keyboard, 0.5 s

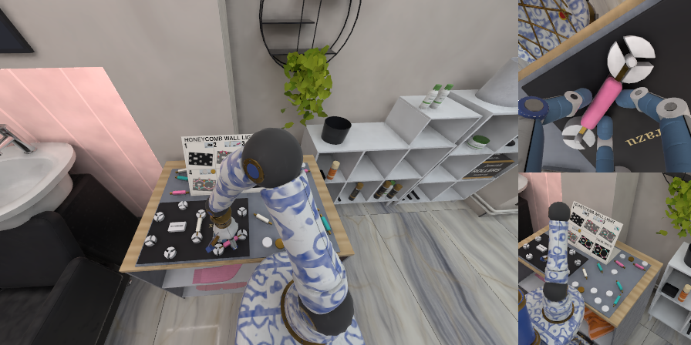R -121 714 281, 3 100 -4, -56 6 83, 29, tips 0 -24 146, 18 11 145, -19 11 145. Base. Head -4 47. Camera 748, 0 73 68, 100 0 0

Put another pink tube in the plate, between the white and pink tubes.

> r2 z14 thumb 0 -1 0 index 2 1 1 middle -2 1 0
